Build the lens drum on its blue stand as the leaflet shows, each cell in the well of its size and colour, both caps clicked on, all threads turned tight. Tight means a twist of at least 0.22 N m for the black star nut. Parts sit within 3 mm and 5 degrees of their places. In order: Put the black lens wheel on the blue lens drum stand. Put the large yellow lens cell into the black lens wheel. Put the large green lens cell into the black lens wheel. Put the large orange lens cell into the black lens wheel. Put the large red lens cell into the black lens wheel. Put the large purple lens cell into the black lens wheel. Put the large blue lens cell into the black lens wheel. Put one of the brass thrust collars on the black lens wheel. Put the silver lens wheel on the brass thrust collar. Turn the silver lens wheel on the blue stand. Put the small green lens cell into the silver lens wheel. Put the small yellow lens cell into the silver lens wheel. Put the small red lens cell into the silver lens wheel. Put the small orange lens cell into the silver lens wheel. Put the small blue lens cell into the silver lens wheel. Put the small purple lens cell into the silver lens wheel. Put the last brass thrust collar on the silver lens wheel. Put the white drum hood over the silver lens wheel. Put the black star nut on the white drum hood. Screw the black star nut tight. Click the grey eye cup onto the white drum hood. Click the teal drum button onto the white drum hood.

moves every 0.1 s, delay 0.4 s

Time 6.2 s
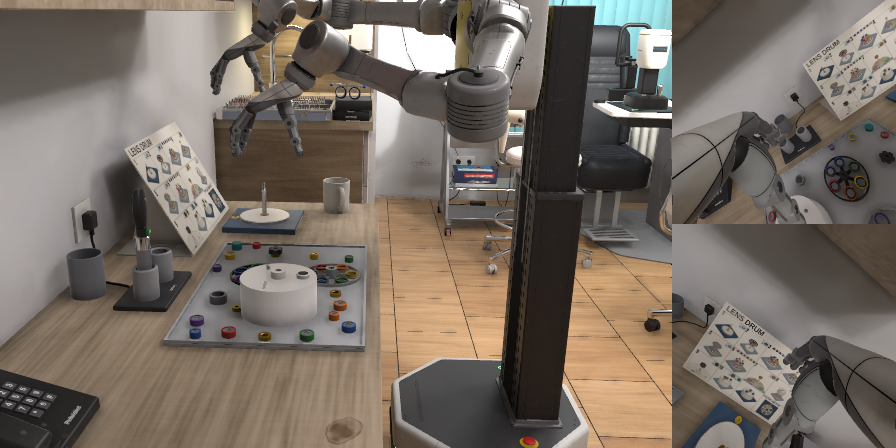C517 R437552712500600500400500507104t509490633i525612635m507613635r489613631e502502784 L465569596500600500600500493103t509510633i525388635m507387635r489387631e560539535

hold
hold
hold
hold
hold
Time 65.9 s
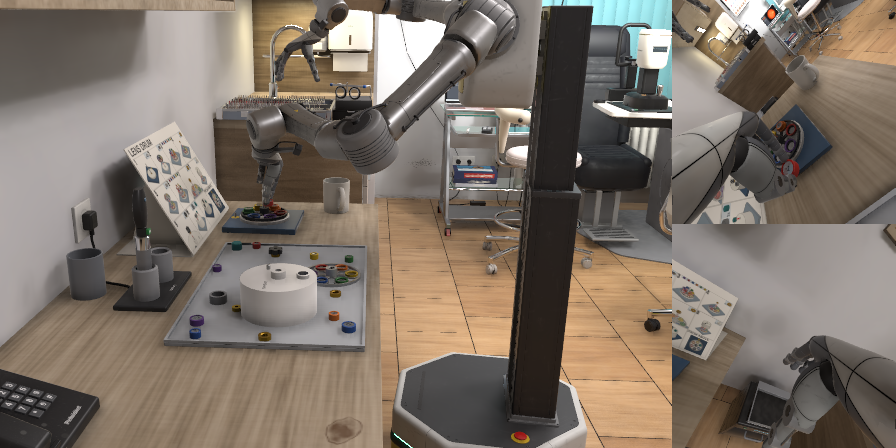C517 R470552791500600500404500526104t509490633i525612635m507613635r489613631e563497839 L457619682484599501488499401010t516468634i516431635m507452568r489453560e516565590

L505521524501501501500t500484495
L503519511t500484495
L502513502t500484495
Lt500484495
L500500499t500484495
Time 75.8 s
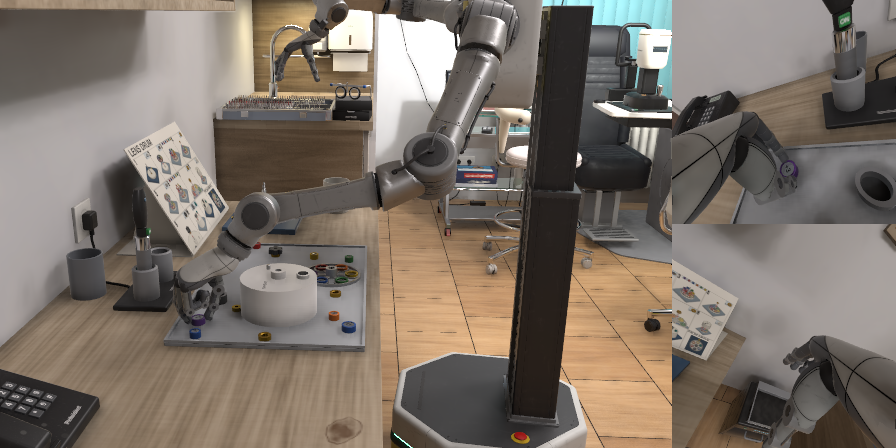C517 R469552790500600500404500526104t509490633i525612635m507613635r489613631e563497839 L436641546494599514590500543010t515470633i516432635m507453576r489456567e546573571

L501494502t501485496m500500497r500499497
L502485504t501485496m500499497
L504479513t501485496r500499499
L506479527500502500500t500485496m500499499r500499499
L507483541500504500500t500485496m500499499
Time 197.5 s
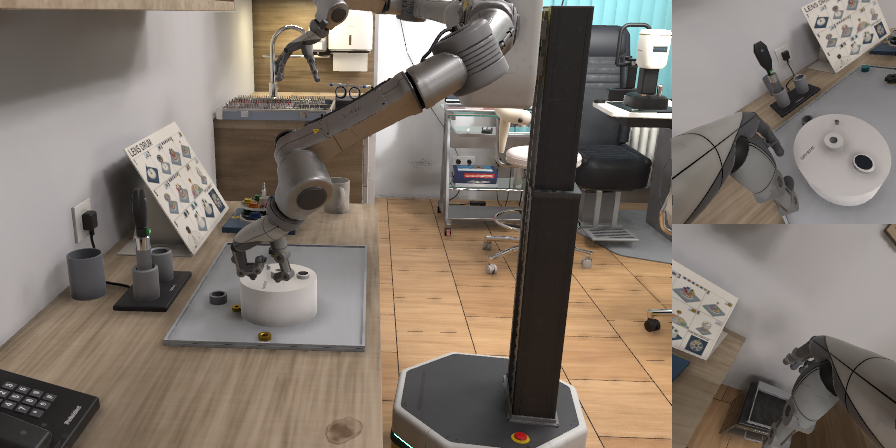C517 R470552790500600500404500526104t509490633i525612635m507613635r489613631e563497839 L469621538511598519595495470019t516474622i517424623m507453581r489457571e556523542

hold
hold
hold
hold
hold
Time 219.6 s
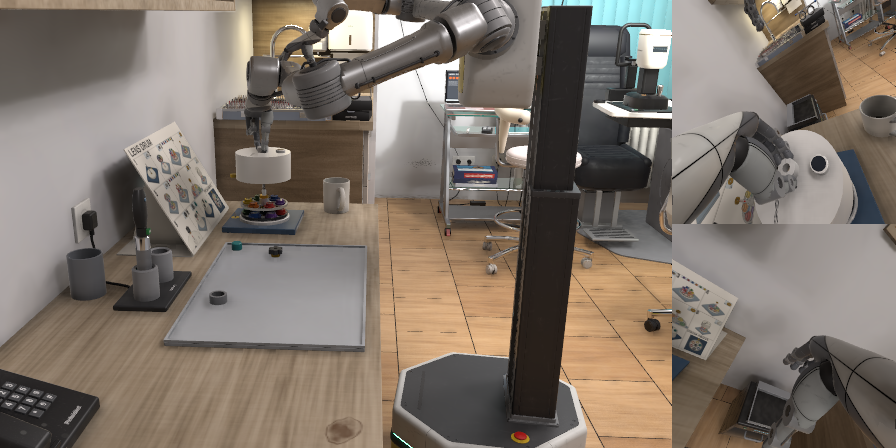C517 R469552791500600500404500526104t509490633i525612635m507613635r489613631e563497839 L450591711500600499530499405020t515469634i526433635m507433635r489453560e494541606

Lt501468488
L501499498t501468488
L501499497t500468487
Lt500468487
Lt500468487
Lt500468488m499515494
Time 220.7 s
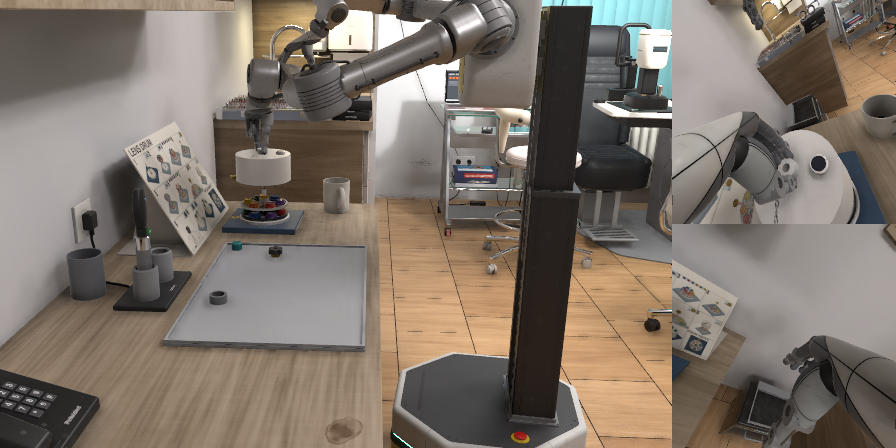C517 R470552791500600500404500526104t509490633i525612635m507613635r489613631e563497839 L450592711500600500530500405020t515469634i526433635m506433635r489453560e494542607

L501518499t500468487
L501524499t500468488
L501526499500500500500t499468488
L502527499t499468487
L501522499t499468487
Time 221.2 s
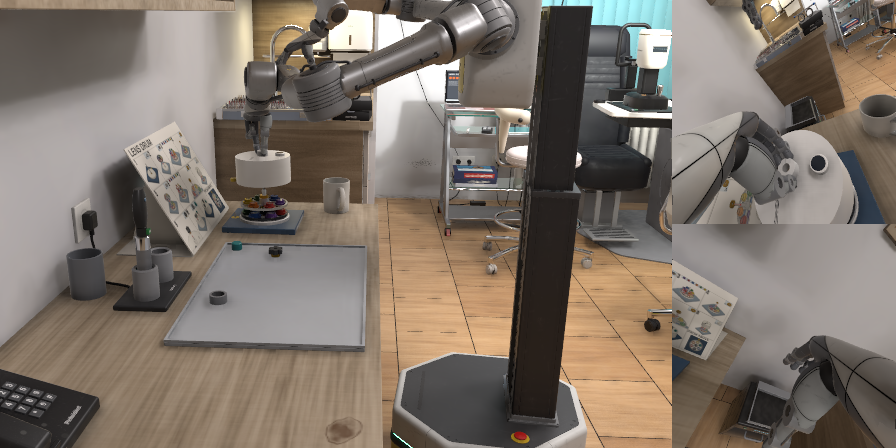C517 R470552791500600500404500526104t509490633i525612635m507613635r489613631e563497839 L450594711502600501528500404020t515469634i526433635m506433635r489453560e494543607

L502517499t499468487
L501512499t499468487
L501509499t499468487
L501508499t499468487i497517494
L501509499t499468487e500501504
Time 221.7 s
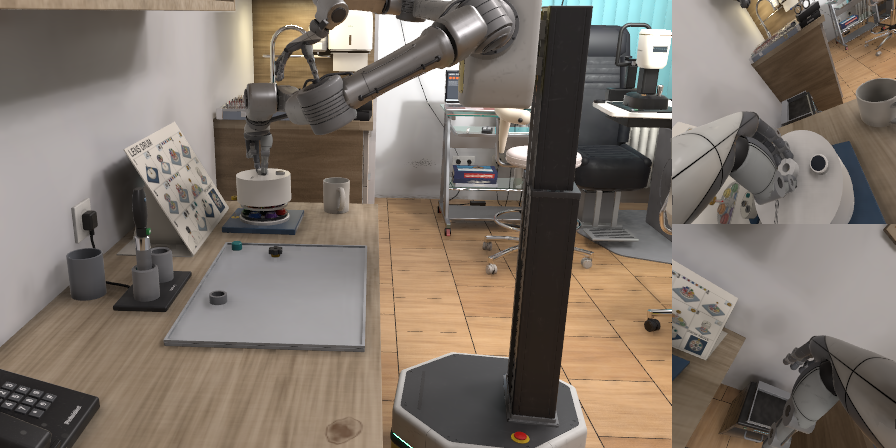C517 R469552791500600500404500526104t509490633i525612635m507613635r489613631e563497839 L450608711502600501528500404020t515469634i526433635m506433635r489453560e497550609

L501510499t499468488
L501507499t498468488
L501506499t498468488
L501505499t498468488
L501507499t498468487
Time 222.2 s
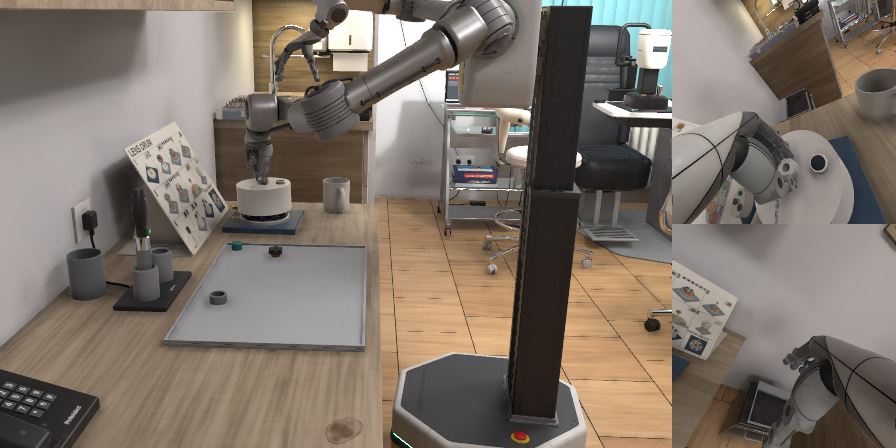C517 R470552791500600500404500526104t509490633i525612635m507613635r489613631e563497839 L450613711502600501528500404020t515469634i526432635m506432635r489453560e498552610

L501508498t498468487
L501507498t498468487
Lt498468487
Lt498468487
Lt498468487
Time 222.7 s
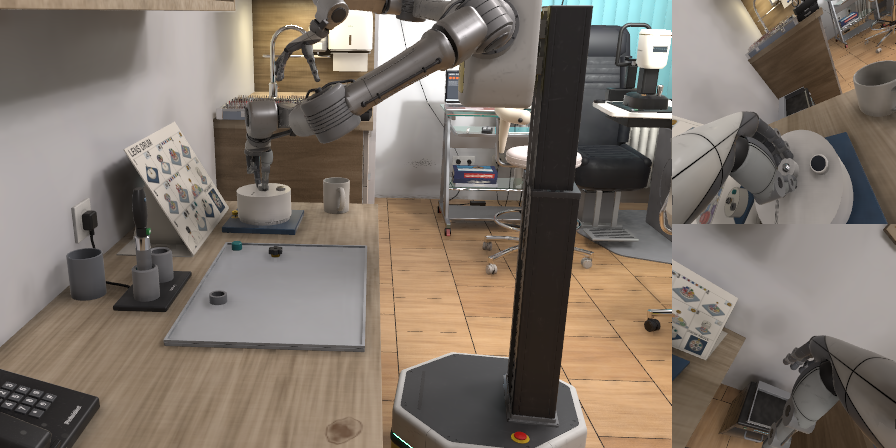C517 R470552791500600500404500526104t509490633i525612635m507613635r489613631e563497839 L450618711502600501528500404020t515469634i526433635m506433635r489453560e498554611

Lt498468487
L500499498t498483495i499509497m500508497
Lt500501500i500501500m500501500
Li500499500m500499500
hold
L501495499t500500499i499500500m500499500
L501489499t500501500i499499500
L501482499t499504500i499496500m500495500
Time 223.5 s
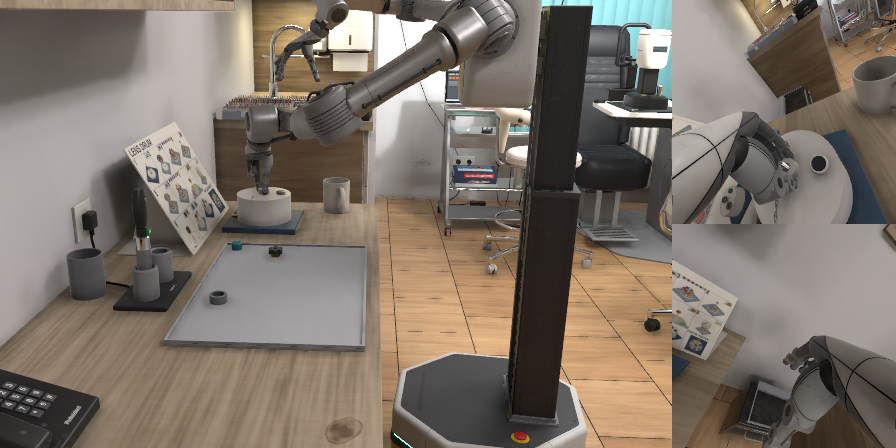C517 R470552791500600500404500526104t509490633i525612635m507613635r489613631e563497839 L450620711502600501528500404022t515470634i526432636m506432635r489453560e499555611

L501476499t499506500i500492499m500493499r500502505
L501478499t499504500i500494499r500503507
L502487499m501497500r500503507
Lr500501506
Lt500499500
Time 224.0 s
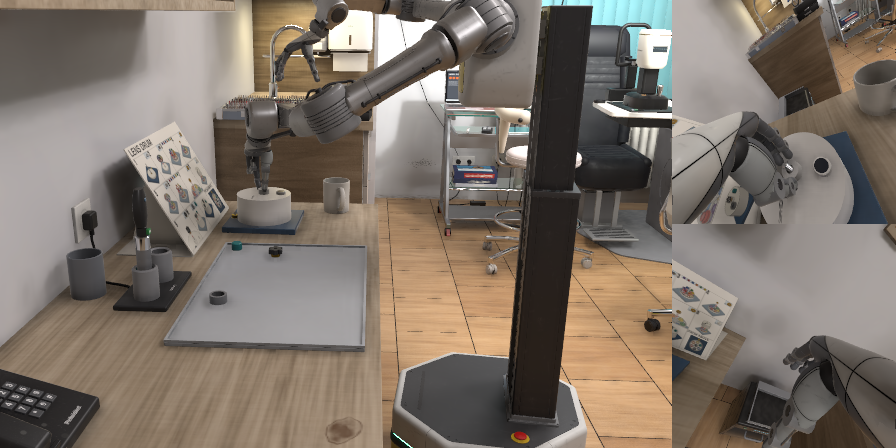C517 R469552791500600500404500526104t509490633i525612635m507613635r489613631e563497839 L450617711502600501528500404027t515473634i525429636m506429636r489453560e498553610

hold
Lt500500501i500498501m500501500
Lt499508502i499490503m499510494
Lt497520502i496479502m498526475
Lt495528499i493474499m499526459
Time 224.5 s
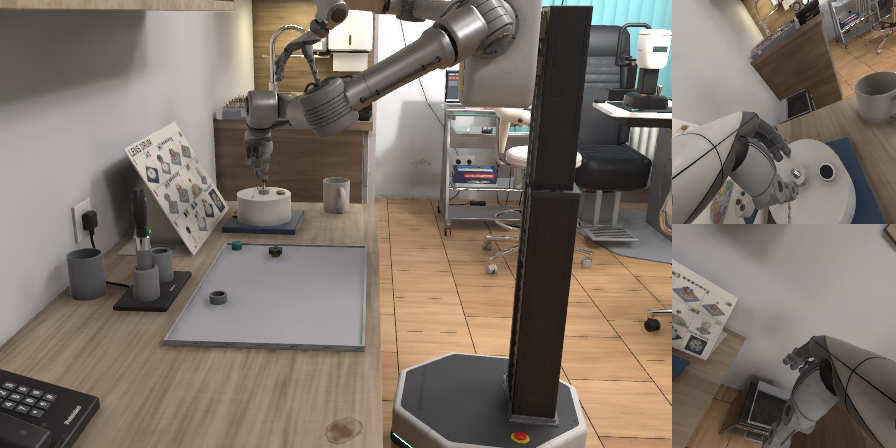C517 R470552791500600500404500526104t509490633i525612635m507613635r489613631e563497839 L450611711502600501528500404037t514476634i525423635m507423635r489457570e497551609

Lt496525497i493477496m498517459r500500501
hold
Lm501501488
Li499498500m501500495
Lm501499496
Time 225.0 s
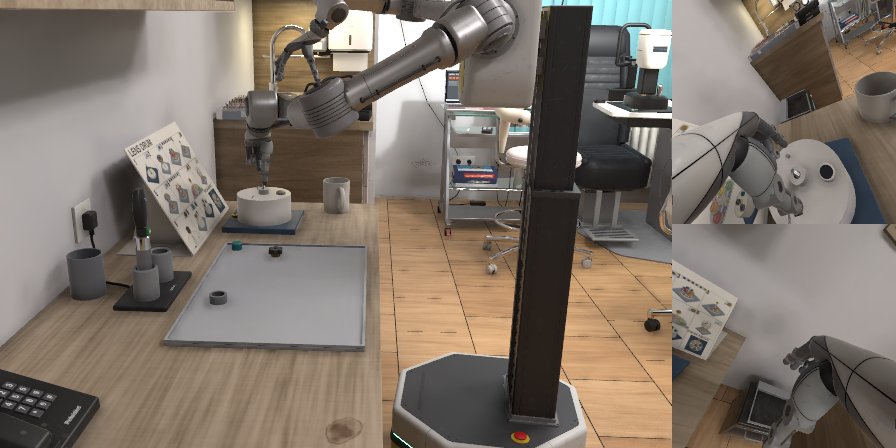C517 R470552791500600500404500526104t509490633i525612635m507613635r489613631e563497839 L450611711502600501528500404053t511495636i524403638m505448609r489456571e497551609

hold
hold
L501488498t501494501i500504501
L501478495t502490501i500507501
L503478485t502488501i500509501
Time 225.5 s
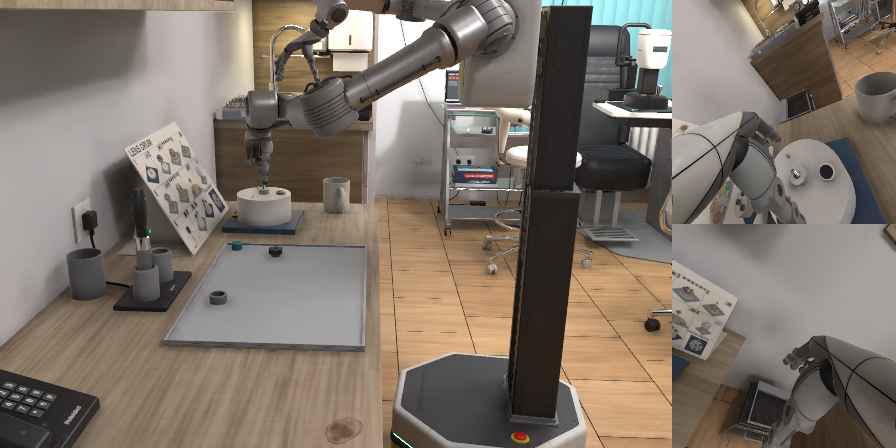C517 R470552791500600500404500526104t509490633i525612635m507613635r489613631e563497839 L450611711502600501528500404073t509510633i517387634m507453581r489456572e497551609

L505488474500499500500t502489500i500509500
L506501462500497500500t502490500i500510500
L507511454500496500500t502490500i500510500
L509518448500495500500t502490500i500510500
L509520447500494500500t502490500i500510500
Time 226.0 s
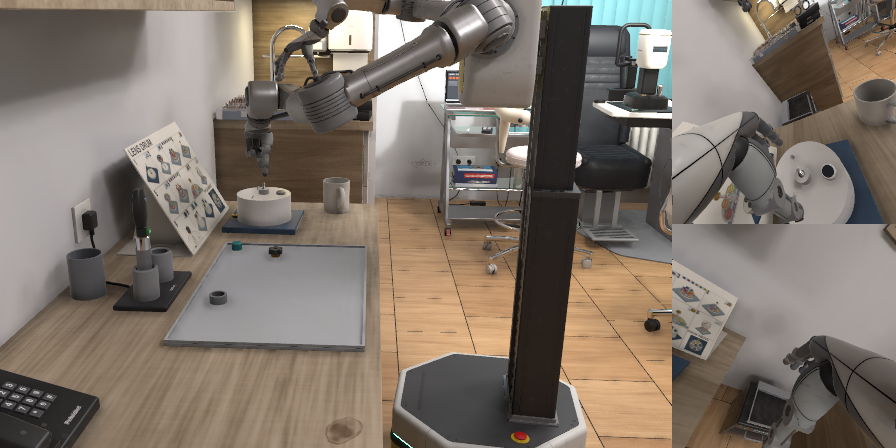C517 R470552791500600500404500526104t509490633i525612635m507613635r489613631e563497839 L451604707502600501528500404057t511498634i517397636m507453580r489456572e497548606

L509521446500493500500t501492500i499511500
L509521447499492500500t500498500i500504500r500500499
L510520447499492500500t500487498i501514498m500500497r500500497
L509520447499493500500t500502500i500502500m500501500r499500500
L509520446500494501500t500501500m500500501r500500501
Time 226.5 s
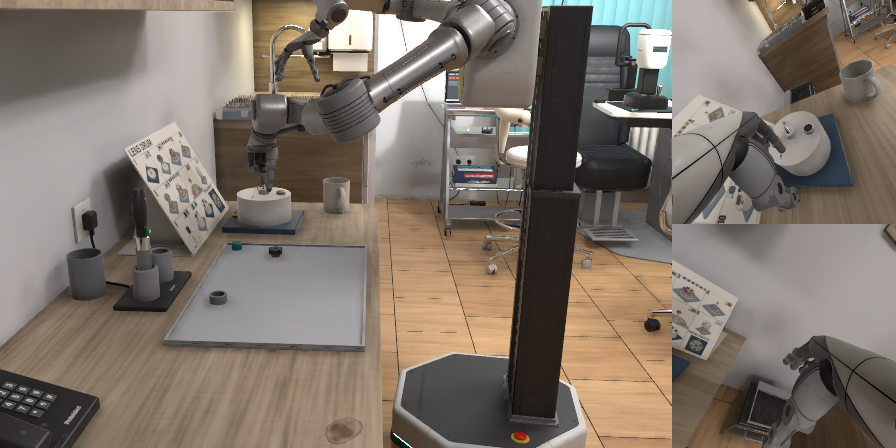C517 R470552791500600500404500526104t509490633i525612635m507613635r489613631e563497839 L455610686501600501535501406035t513484634i517412636m507453580r489456572e507549586

L509521447500495501500
L508521452500496500500
L507521459e513490484
L505521471
L503518482
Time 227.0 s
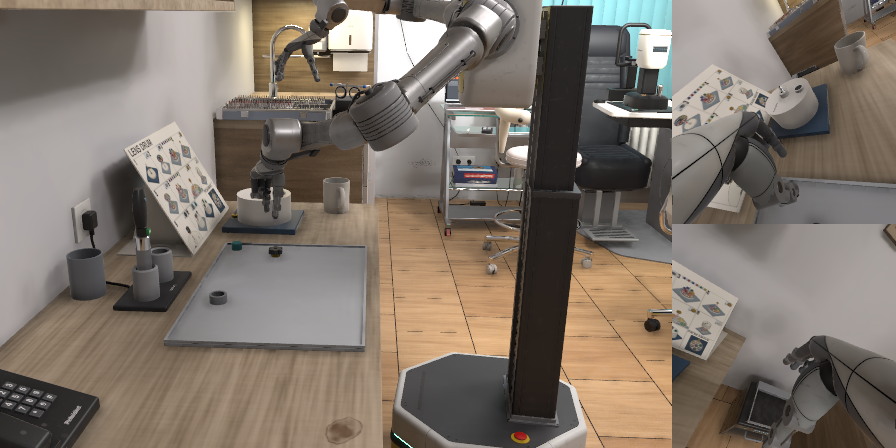C517 R470552791500600500404500526104t509490633i525612635m507613635r489613631e563497839 L460622656500600500548500412026t514479634i516420635m507453580r489456571e523549568

L502511492
hold
hold
hold
hold
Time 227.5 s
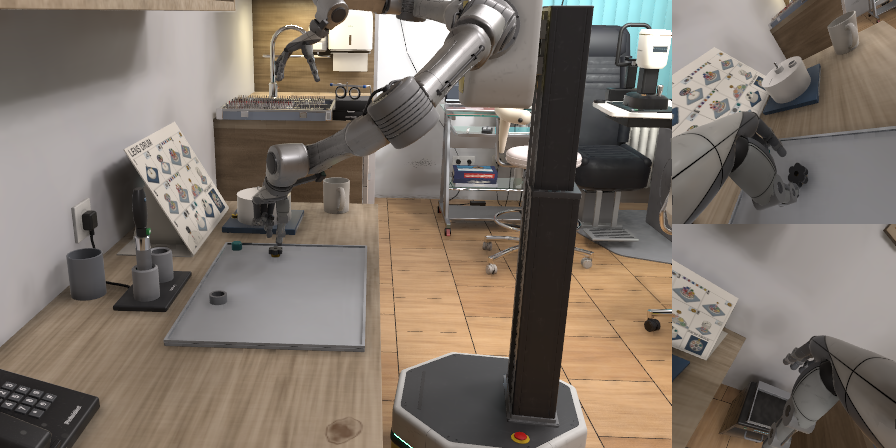C517 R469552791500600500404500526104t509490633i525612635m507613635r489613631e563497839 L463633640500600501550500414027t514479634i516419636m507453580r489456571e531546560

hold
L501499502
hold
L501499501
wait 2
L501505500
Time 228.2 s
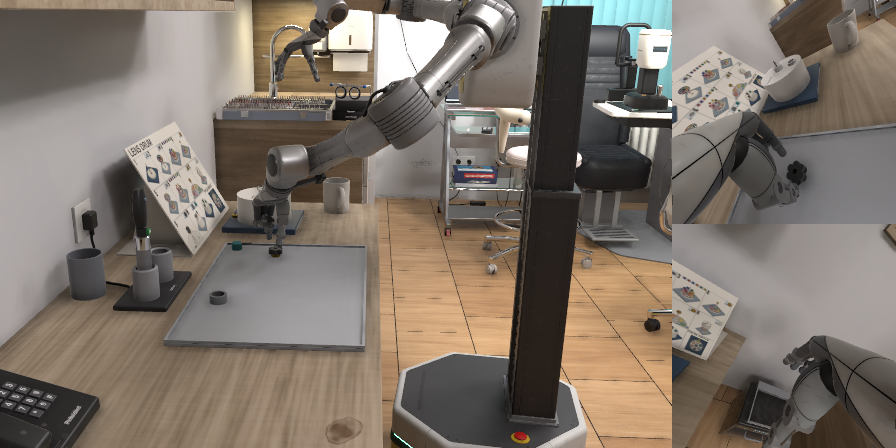C517 R469552791500600500404500526104t509490633i525612635m507613635r489613631e563497839 L463633640500600500550500414027t514479634i516419636m507453580r489456571e532547560

L502511501
L502514501
L501512500t500499500i500502500
L501508500t501496501i500505500
L501505500i500505500
Lt501496500i500506500
L501500500t501495500i500506500
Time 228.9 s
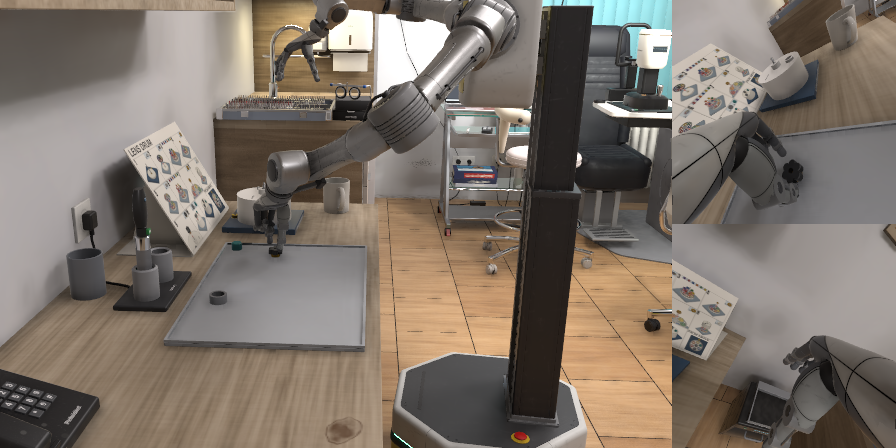C517 R470552791500600500404500526104t509490633i525612635m507613635r489613631e563497839 L464637641500600500550500413027t514479634i516419636m507453580r489456571e532549562

Lt501495500i500506500
Lt501496500i500506500
Li500504499
Lt501493498i501508498m500500498r500500498
L501498500t501487496i502512496m500500496r500500497
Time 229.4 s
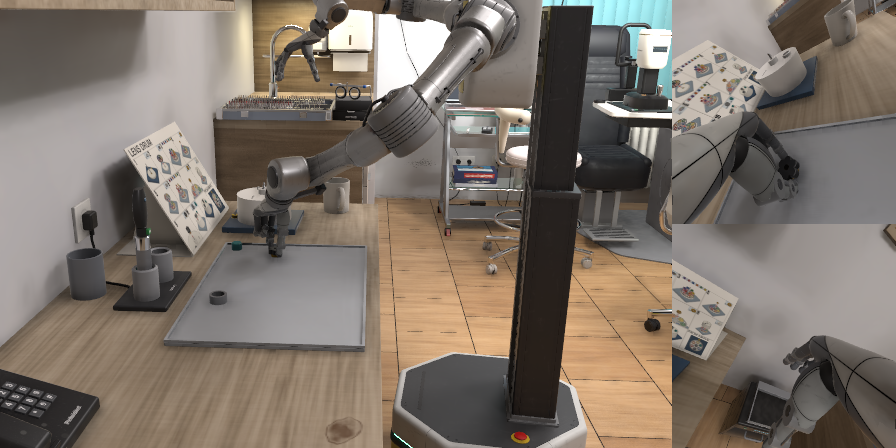C517 R470552791500600500404500526104t509490633i525612635m507613635r489613631e563497839 L464639641500600500550500414018t515474634i517427636m507453580r489456571e532551563

L501490501t501487496i502513496r500500497
L500480504t501486497i502513496m500500497r500500497
L499473514500499500500t501486497m500500497r500500497
L497470527500496500500t501486497m500500497r500500497
L495472540500488500500t501487497m500500497r500500497
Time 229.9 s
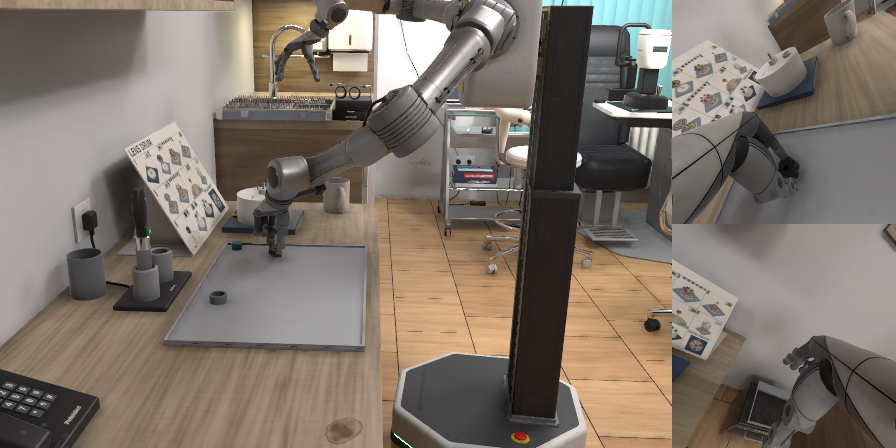C517 R469552791500600500404500526104t509490633i525612635m507613635r489613631e563497839 L464639641500600500550500414015t515472634i517429636m507453579r489456570e532551563

L494476549500481500500t501487497m500500497r500499497
L494480551500476500500t501487497m500500497r500499497
L493480550500473501500t501486497m500500497
L493481549500471501500t501486497m500500497r500499498
L494482547500471501500t501487497m500499498
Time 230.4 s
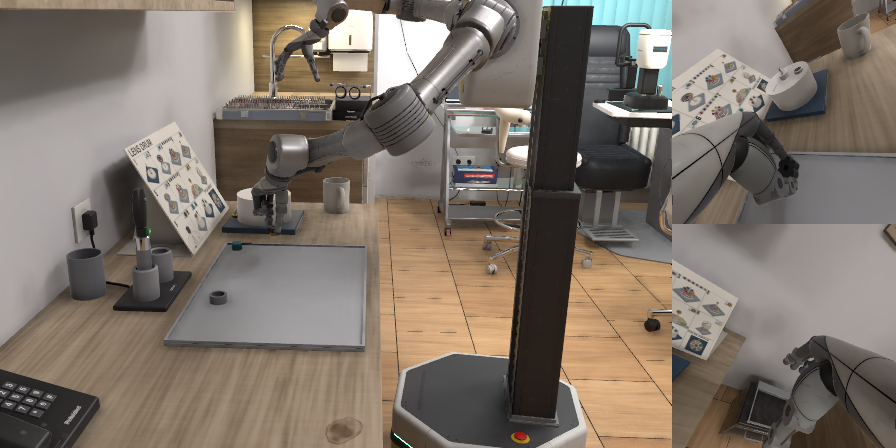C517 R470552790500600500404500526104t509490633i525612635m507613635r489613631e563497839 L462628648500600500554500416014t515471634i517430635m507453574r489456565e530552565

L494483547500472501500t501487497m500499498r500499499
L494482548500472501500t501487497r499499499
L493481551500473501500t501487497e481515572
L493481552499475501500t501487497e480506574
L493483550499482501500t501486497e482499567
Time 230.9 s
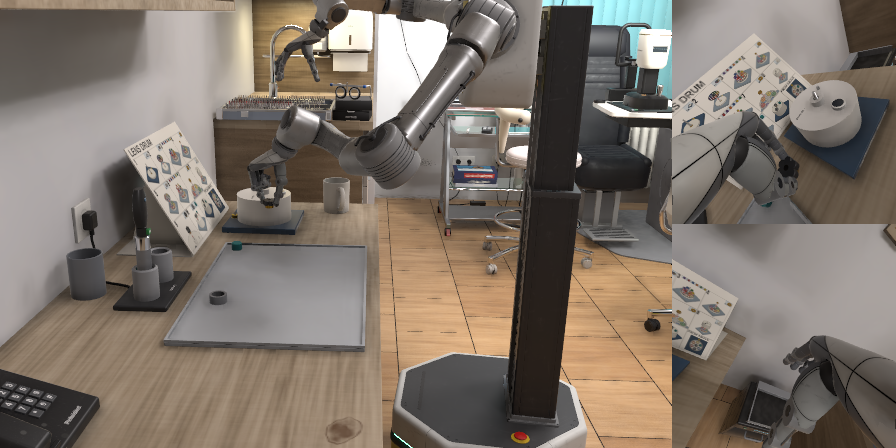C517 R470552791500600500404500526104t509490633i525612635m507613635r489613631e563497839 L457617675500600501588500453014t515471634i517430635m507452569r489455561e526573587

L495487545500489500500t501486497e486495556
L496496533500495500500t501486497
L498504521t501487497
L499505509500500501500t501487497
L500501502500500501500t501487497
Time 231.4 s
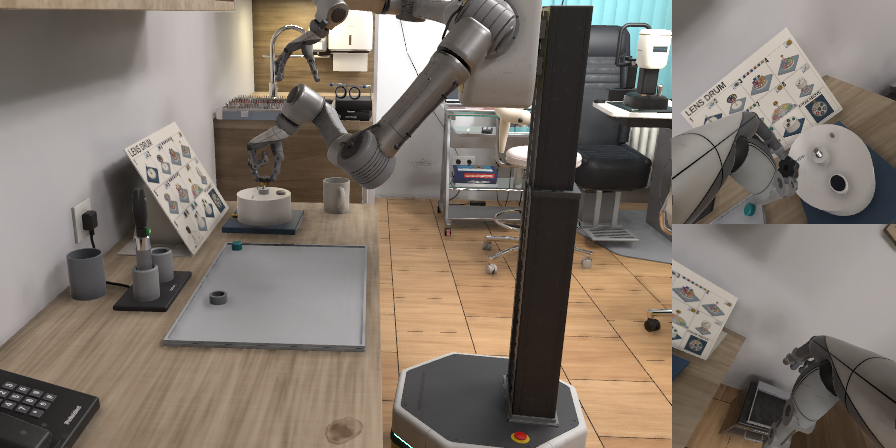C517 R469552791500600500404500526104t509490633i525612635m507613635r489613631e563497839 L452609698499600502600501492014t515471634i517430635m507451567r488454560e517580621

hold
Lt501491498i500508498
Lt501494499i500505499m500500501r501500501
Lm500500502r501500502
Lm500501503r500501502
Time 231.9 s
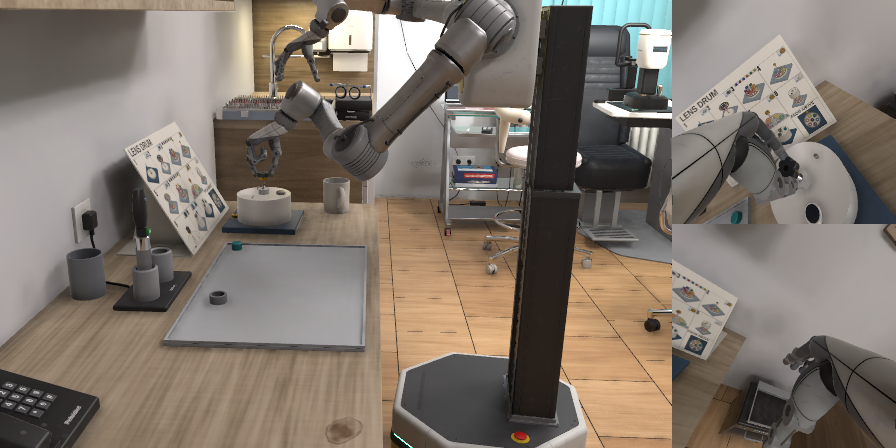C517 R470552791500600500404500526104t509490633i525612635m507613635r489613631e563497839 L450609711499600501600501499014t515471634i517430635m507451567r488454560e514579632

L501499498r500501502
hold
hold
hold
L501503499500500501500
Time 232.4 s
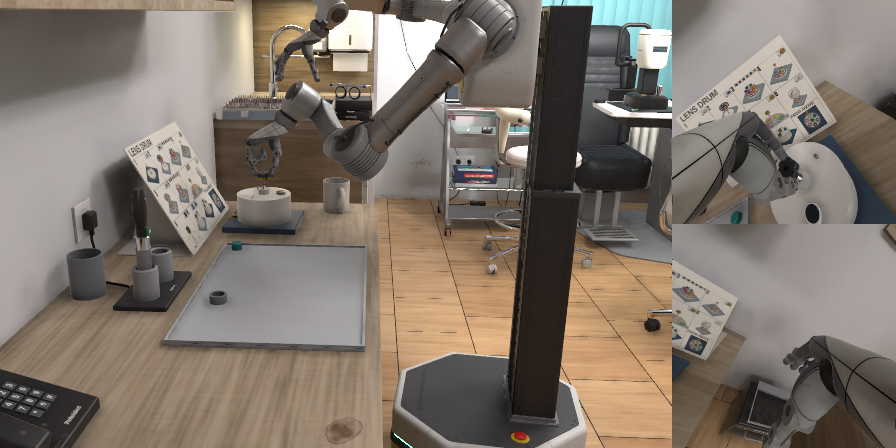C517 R470552791500600500404500526104t509490633i525612635m507613635r489613631e563497839 L450609711499600501600501499014t515472634i516430635m507452569r489454562e514579632

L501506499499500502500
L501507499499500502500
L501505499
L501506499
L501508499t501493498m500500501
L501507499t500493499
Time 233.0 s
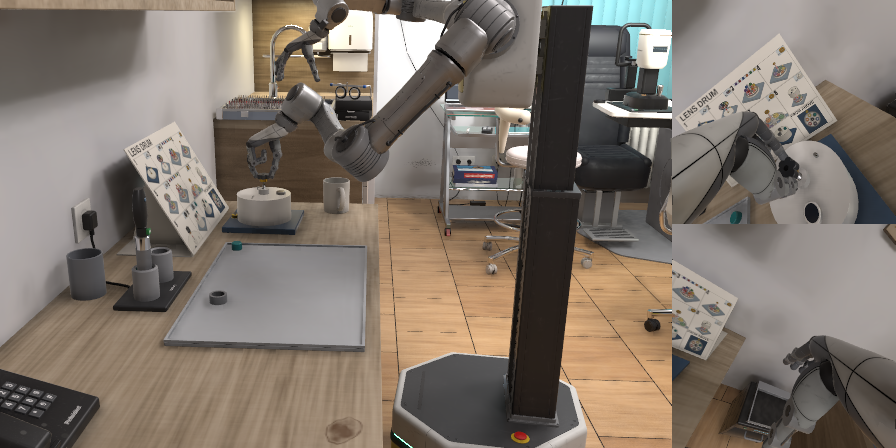C517 R470552791500600500404500526104t509490633i525612635m507613635r489613631e563497839 L450610711498600500600502499014t515472634i516430635m507453570r489455563e515579632

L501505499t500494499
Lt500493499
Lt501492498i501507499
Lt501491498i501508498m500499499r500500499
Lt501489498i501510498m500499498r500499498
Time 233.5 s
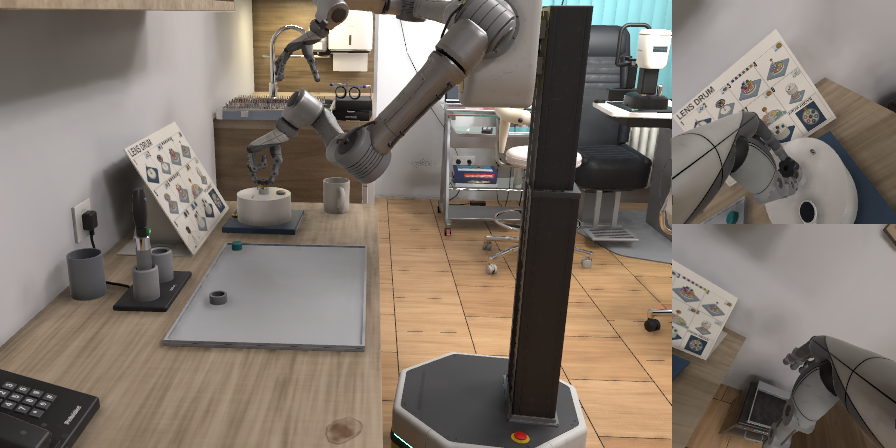C517 R470552791500600500404500526104t509490633i525612635m507613635r489613631e563497839 L450614711497600500600503499014t515472634i517430635m507453571r489455563e516580632

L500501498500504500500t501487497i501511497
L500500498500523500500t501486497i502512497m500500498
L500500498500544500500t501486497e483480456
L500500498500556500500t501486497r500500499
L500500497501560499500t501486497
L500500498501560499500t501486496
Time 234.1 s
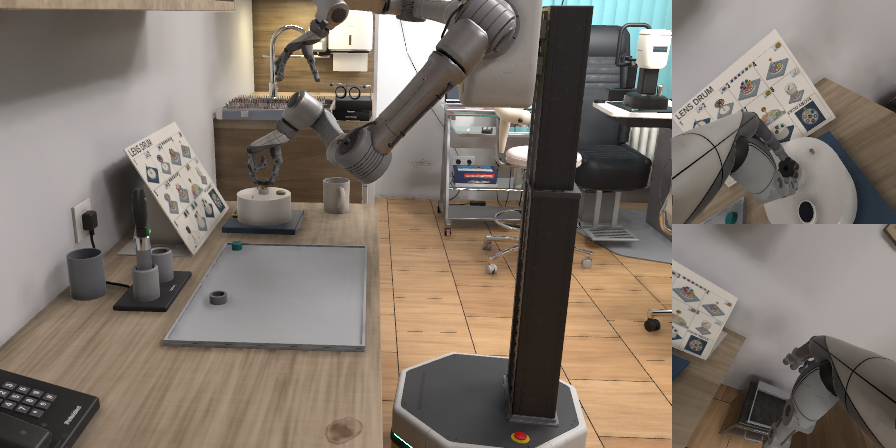C517 R470552791500600500404500526104t509490633i525612635m507613635r489613631e563497839 L450614711497600500600503497014t515472634i516430635m507452569r489454561e516580631

L500500498501558499500t501487496
L499500497501554499500t501487496m500499500
L498499497501551499500t501487497
L497499497501551499500t501487497
L498499498500554499500t501487497i501513496
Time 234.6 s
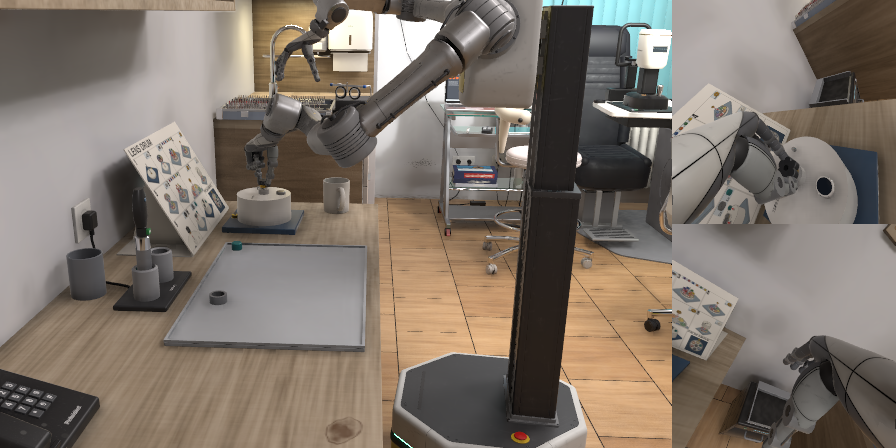C517 R470552791500600500404500526104t509490633i525612635m507613635r489613631e563497839 L450614711498600501566502425014t515471634i517430636m507452568r489454560e505564611

L499498500501545499500t500494499i500507498
L499498500501525499500t500501500i500501500
Lt500501500
Lt500502500i501500500
hold
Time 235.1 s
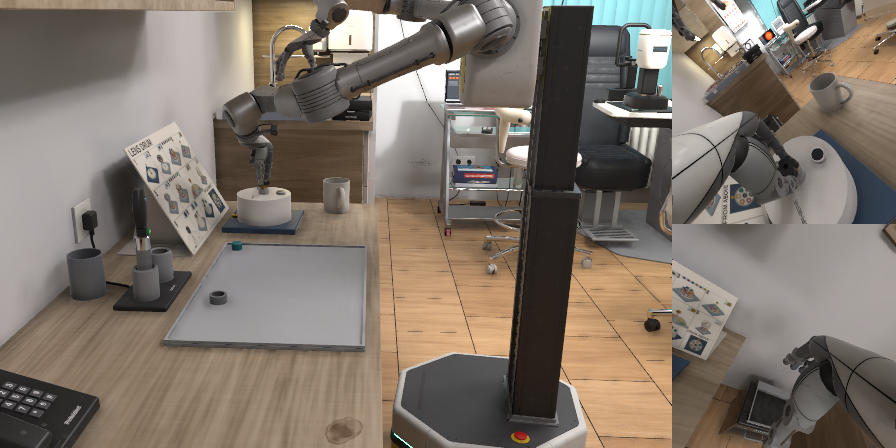C517 R470552791500600500404500526104t509490633i525612635m507613635r489613631e563497839 L450614711500600502468502405013t515469634i517429636m507451568r489454560e492544620

Lt500502500i500500499
Lt499505500i499496500m500500501r500500501
Lt499506500i499493499m500501505r500502505
Lt499504500m500501506r500501506
Lt500501500i499498500m499500506r500501506
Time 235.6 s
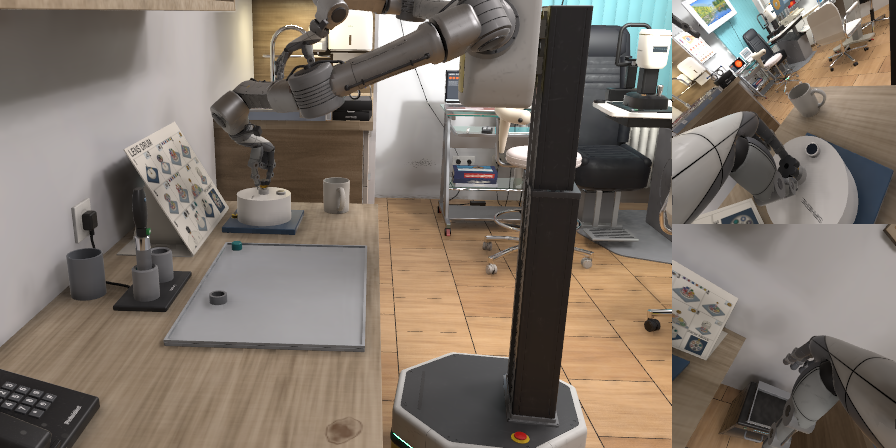C517 R470552791500600500404500526104t509490633i525612635m507613635r489613631e563497839 L450614711502600503448504415017t515472634i518427636m507451568r489454560e490543628

L501499499500492500500m499500506r500501506
L501500498499472500500m500501505
L501500497499454500500i500501500m500500502r500501503
L503499497501448500500m500500502e515518456
L504499499502449501500m500500502e523534468
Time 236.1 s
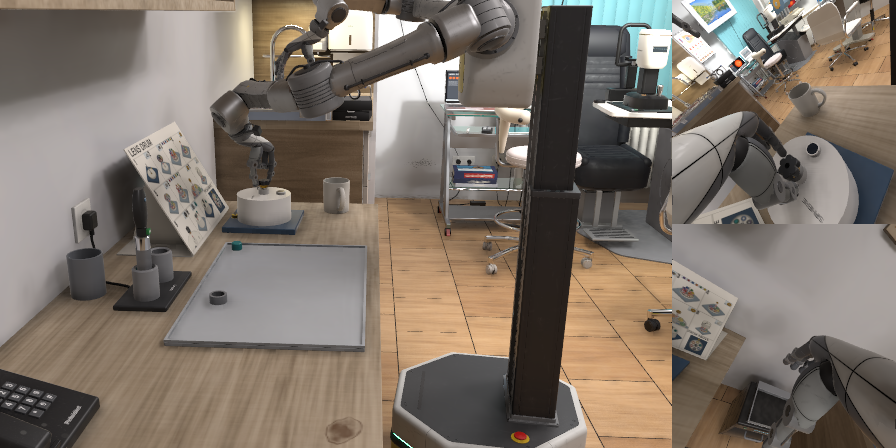C517 R470552791500600500404500526104t509490633i525612635m507613635r489613631e563497839 L450614711502600503448503414025t514478634i517420635m507452574r489455566e490543628

L504499501502448501500e529547483
L503499502501446501500e533554499
L502499501501443502500
L501500500500441502500i500502500
L501499500500442502500t501496500i500505500
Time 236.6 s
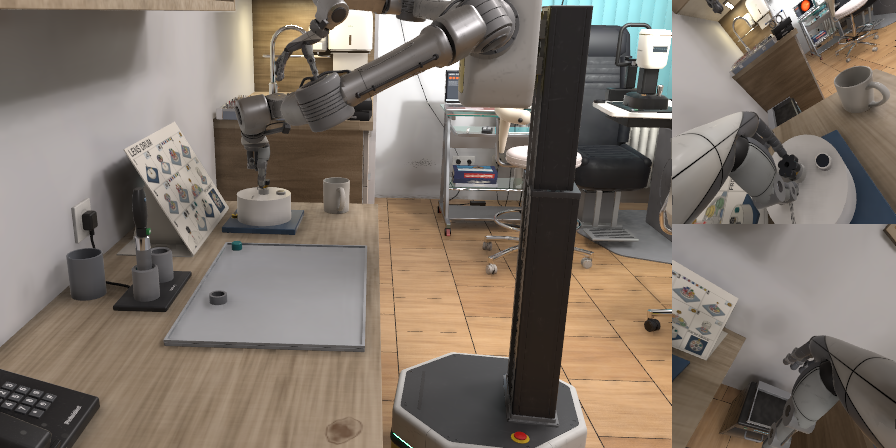C517 R470552791500600500404500526104t509490633i525612635m507613635r489613631e563497839 L449615711501600501517501401024t514477634i516421636m507453579r489457571e496550610

L501499500499444502500i500506500e522529552
L501500500499458502500i500506500
L501499500499477502500t500501500i500506500
L501500498499490501500i500506500
Li500506499
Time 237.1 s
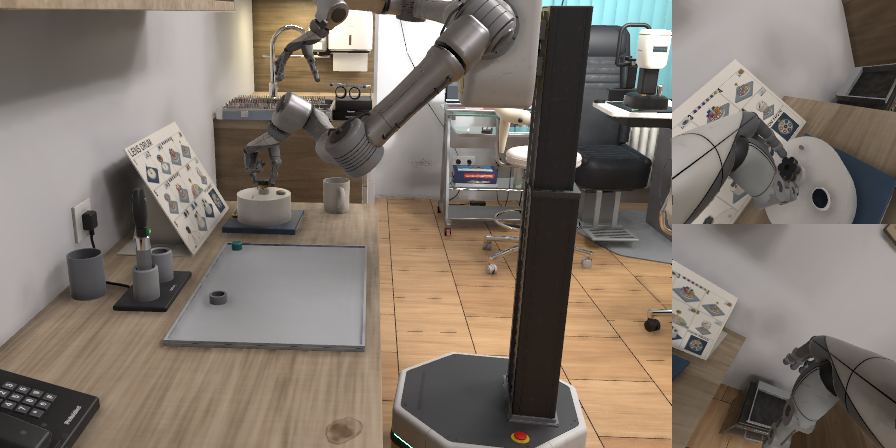C517 R470552791500600500404500526104t509490633i525612635m507613635r489613631e563497839 L450614711499600502592502461022t514477634i516423636m507453580r489457571e512575620

L501500498499500500500t500498500i500504499
L501499499499504500500t501493499i501508498m500500498r500500499
L501499499500521500500t501488498i502512497m500500496r500500497
L501499499500541500500t501490498e484482460
L501499498500554500500t501490498i502512496m500500497r500500497
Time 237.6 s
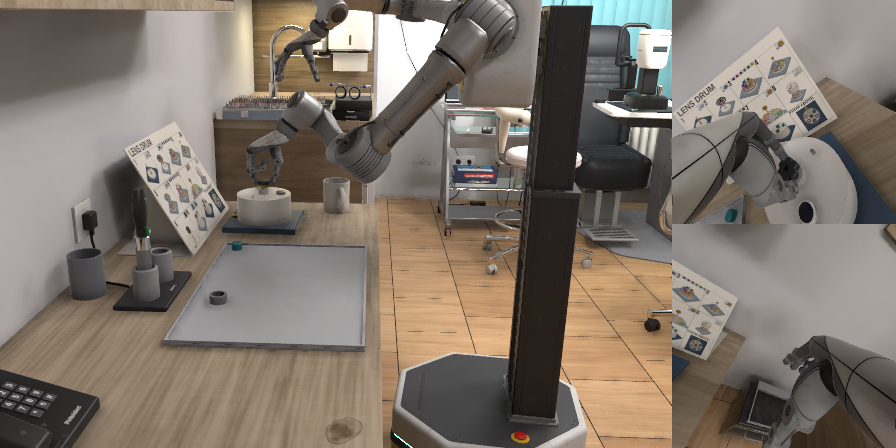C517 R469552791500600500404500526104t509490633i525612635m507613635r489613631e563497839 L450614711497600501600503501018t514476634i516430636m507453580r489457571e516580632

L501499497501558499500t500489498i501513496m500500497r500500497
L501499497501559499500t500490498m500500497r500500497
L500499497501558499500t500490498i502513496m500500497r500500497
L499499497501554499500t500491498m500500497r500499497
L498499496501551499500t500491498m500500497r500499497
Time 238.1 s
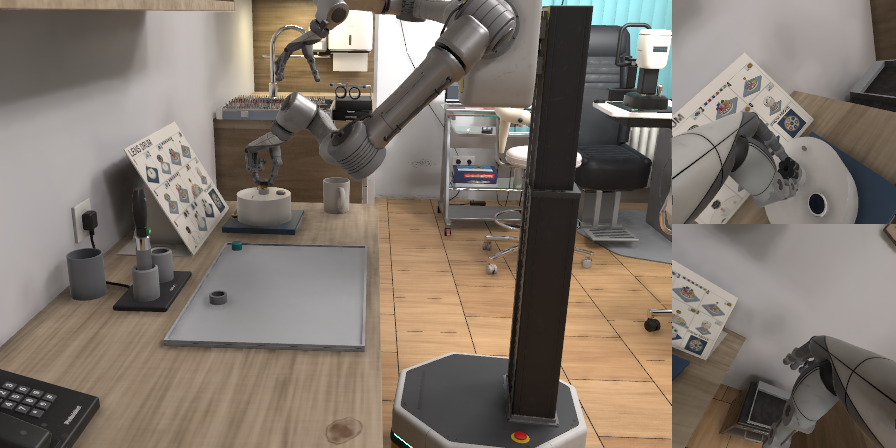C517 R470552791500600500404500526104t509490633i525612635m507613635r489613631e563497839 L449614711497600500589503454015t515473634i517431636m507453576r489457568e511574619

L498499497501550499500t500491498m500500497
L498498498500553499500t500491498m500500497r500499498
L498498499501549499500t500495499i501509498m500500499r500499499
L499497499501531499500t500499500i500503500m500500501r500500501
L499497499500512499500t500501500i500501500m500500502
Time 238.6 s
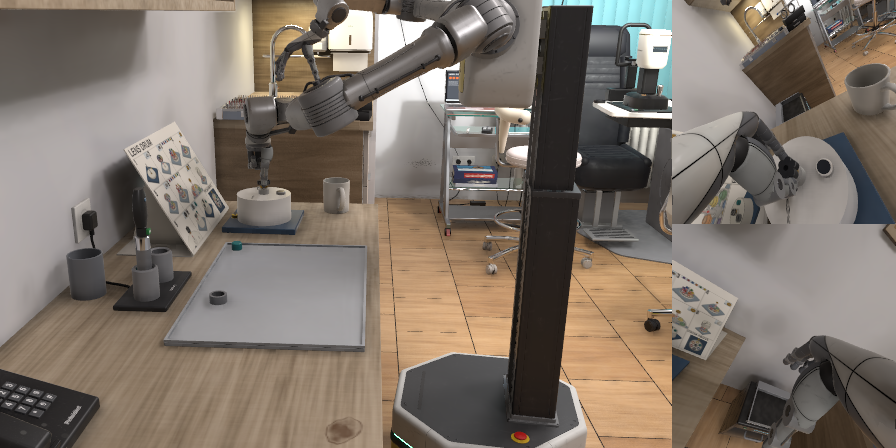C517 R470552791500600500404500526104t509490633i525612635m507613635r489613631e563497839 L450615712499600502510502401014t515472634i517431635m507452571r489456563e495548611

L499498498499503500500t500501500i500500499
Lt500502500i500501499
Li500501499
Lt499504500i500498500
Lt499504500i500494500m500501504r500501503
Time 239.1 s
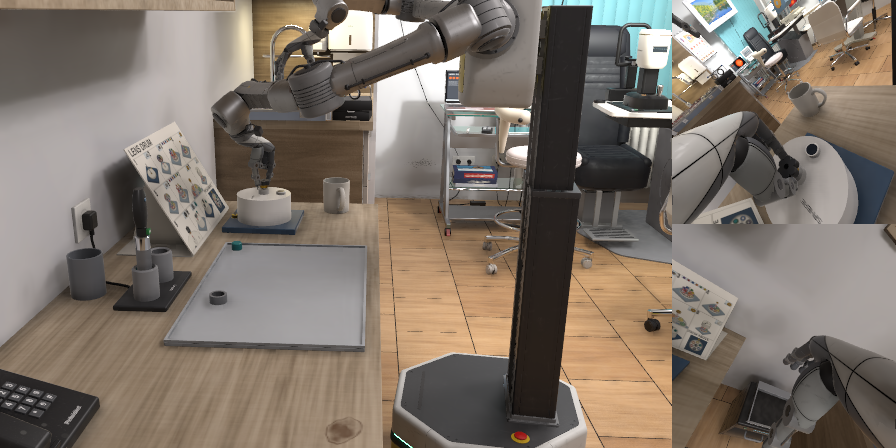C517 R469552791500600500404500526104t509490633i525612635m507613635r489613631e563497839 L450614711502600503449503414016t515472634i517428636m507452570r489455562e490543627

Li500494500m500500506r500501506
L501499499501495500500m500500506r500501506
L501499498500475500500i500499500m500500505r500500505
L501500497499456500500i500501500
L503500497500448500500r500500502e514515455
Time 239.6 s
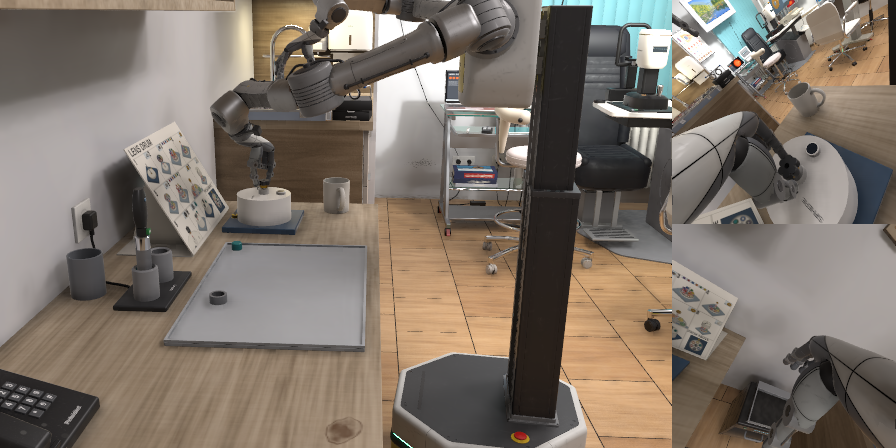C517 R470552791500600500404500526104t509490633i525612635m507613635r489613631e563497839 L450614711502600502448503415021t514476634i517424636m507453572r489456563e490543628

L504499499502449501500m499500501e521531466
L504499500502449501500e528544479
L503499501502448501500m500500501e532552495
L502499502501445502500
L502501501500442502500
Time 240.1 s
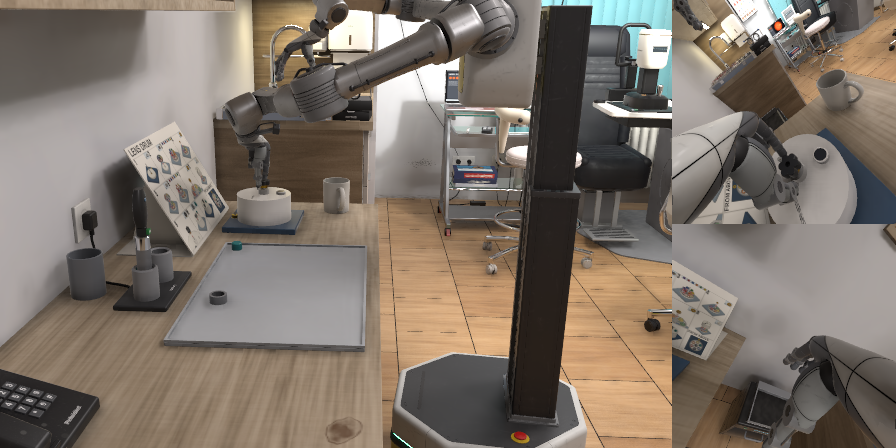C517 R470552791500600500404500526104t509490633i525612635m507613635r489613631e563497839 L449615711501600500496501400024t514478634i517421636m507453579r489456571e493545614

L502500500500441502500t500498501i499503500
L501500500500441502500t501496501i500505500e523534552
L501499500499450502500i500505500
L502499500499470501500t501495500i500506500
L502500499499486501500t500499500i500505500
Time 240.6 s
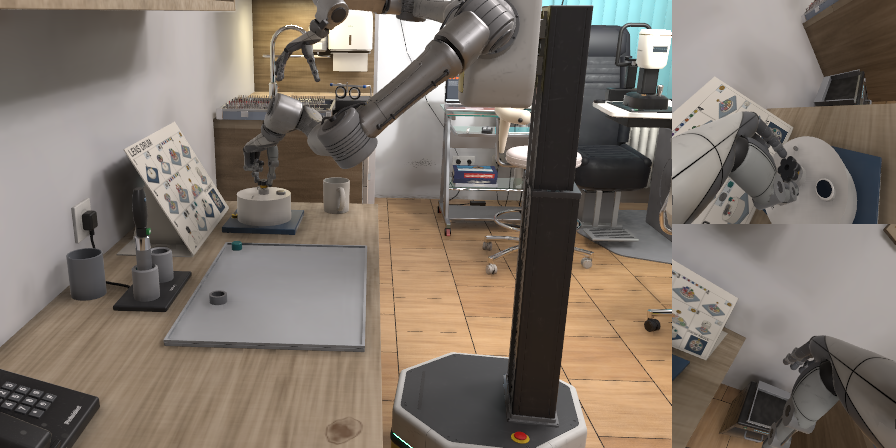C517 R470552791500600500404500526104t509490633i525612635m507613635r489613631e563497839 L450614711499600502579502439024t514478634i517421636m507453580r489457571e509570614

L501500498499494501500i500506500
Lt500497499i500502499
L501499499499502500500t501492498i501506498m500500499r500500499
L501499499499514500500t501492498m500500496r500500497
L500499499500534500500t500494499e488486466
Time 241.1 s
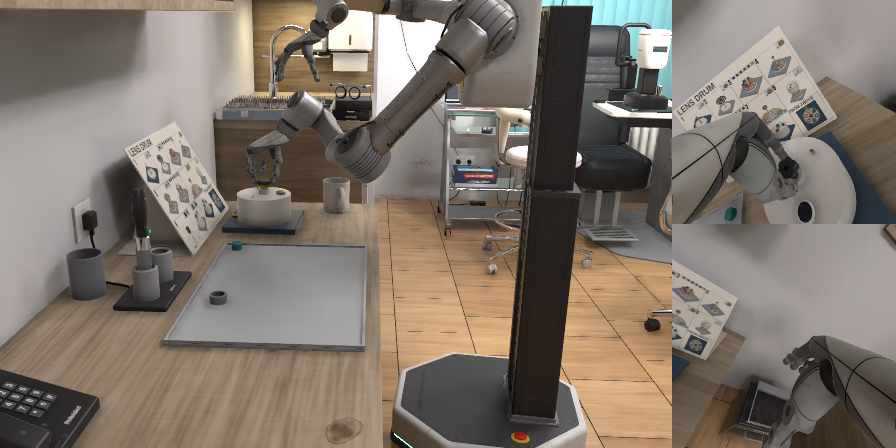C517 R470552791500600500404500526104t509490633i525612635m507613635r489613631e563497839 L450614711497600501600503503016t515474635i516428636m507453580r489457571e516580632

L500499498500551500500t500494499i500507499m500500496r500500497
L500499498501558500500t501492498i501508498m500500497r500500497
L500499498501560499500t500491498i501509498m500500497r500500497
L500499497501559499500t501489498i502510497m500500497r500500497
L500498497502557499500t501488498i502512497m500500497r500499497
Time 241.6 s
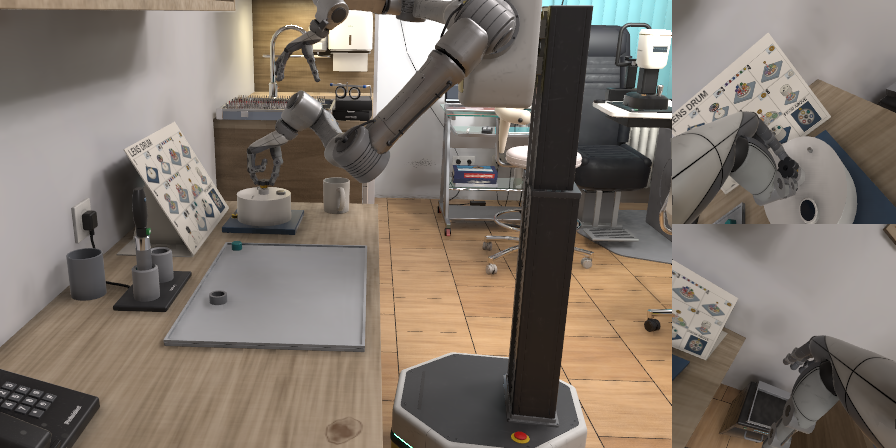C517 R470552791500600500404500526104t509490633i525612635m507613635r489613631e563497839 L450614711497600500600503492014t515472634i517429635m507453578r489457569e514578627

L499498497501552499500t501487497m500500497r500499497
L498498497501549499500t500488497m500500497r500499497
L497498498500550499500t500488497m500499497r500499498
L498498499500553499500t500490498
L499497500501542499500t500496499i500507498m500499500
